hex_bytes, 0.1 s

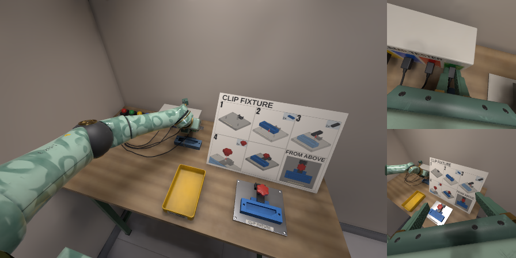R 382 220 164, -27 54 80, 92 -9 37, 110. L -12 531 584, 16 79 59, 96 0 -27, 15. Base. Head 16 43. Camera 580, 0 68 73, 100 0 0

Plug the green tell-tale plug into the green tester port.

800800800800800800000800800800800800800FFF800800800800800
